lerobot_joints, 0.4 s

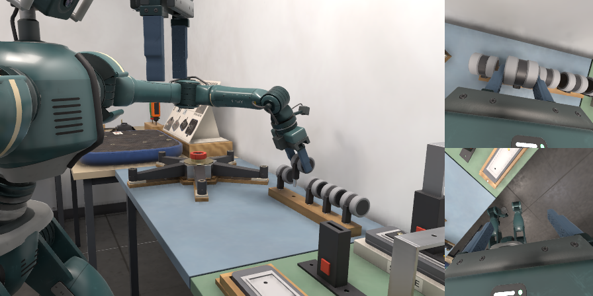R joints 151 46 -117 105 -47 99 -127, 358 -213 385, 0 0 -100, 0 -100 0, 110. L joints 80 58 -82 88 -118 77 -117, 576 396 115, 38 22 -90, 51 -86 1, 51. Torso joints 319. Base. Camera 500 -742 391, -13 97 -20, 99 13 1
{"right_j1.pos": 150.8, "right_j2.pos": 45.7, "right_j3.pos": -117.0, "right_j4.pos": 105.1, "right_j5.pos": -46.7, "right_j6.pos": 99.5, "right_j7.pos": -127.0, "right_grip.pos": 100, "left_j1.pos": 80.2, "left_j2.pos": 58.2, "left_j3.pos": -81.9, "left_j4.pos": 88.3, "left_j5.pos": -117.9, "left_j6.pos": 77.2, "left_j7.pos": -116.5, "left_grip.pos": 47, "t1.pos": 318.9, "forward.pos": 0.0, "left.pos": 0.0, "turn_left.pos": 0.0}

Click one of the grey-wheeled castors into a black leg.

{"right_j1.pos": 150.8, "right_j2.pos": 45.8, "right_j3.pos": -117.0, "right_j4.pos": 105.2, "right_j5.pos": -46.7, "right_j6.pos": 99.5, "right_j7.pos": -127.0, "right_grip.pos": 100, "left_j1.pos": 81.9, "left_j2.pos": 58.3, "left_j3.pos": -81.1, "left_j4.pos": 88.7, "left_j5.pos": -117.0, "left_j6.pos": 79.3, "left_j7.pos": -117.2, "left_grip.pos": 38, "t1.pos": 319.0, "forward.pos": -0.1, "left.pos": -0.2, "turn_left.pos": 0.0}
